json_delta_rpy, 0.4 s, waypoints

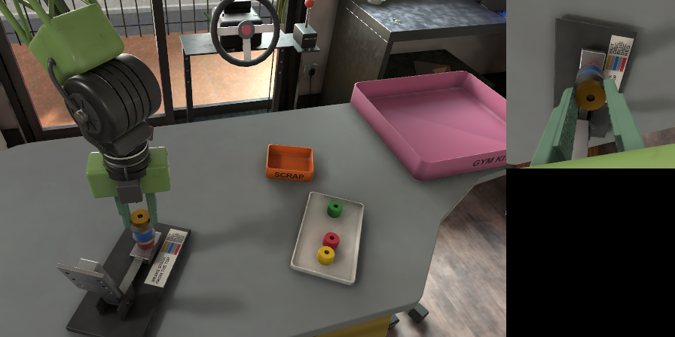R 948 -65 93, 0 0 -100, 78 63 0, 31. Base. Camera 1290 -365 613, -31 67 -67, 88 47 5

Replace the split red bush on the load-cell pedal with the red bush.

{"arm": {"position": {"x": 0.0, "y": 0.0, "z": 1.0}, "rotation": {"roll": 0.0, "pitch": 0.0, "yaw": 38.2}, "grip": 0.00}, "base": {"forward": 0.0, "left": 0.1, "turn_left": 0.0}}
